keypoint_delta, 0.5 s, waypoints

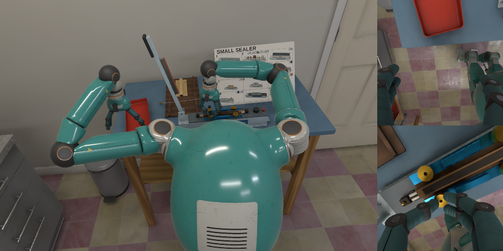R 45 731 905, 0 100 -1, 93 0 -37, 6, tips 0 -10 143, 12 13 145, -12 13 145. L -311 652 767, 0 100 0, 100 0 -8, 126, tips 0 75 145, 12 -74 147, -12 -74 147. Base. Camera 826, -5 66 75, 100 8 0

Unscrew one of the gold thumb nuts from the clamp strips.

R501498501519501532481500466t500491502i500507501m500507501 L500500500 B500500500
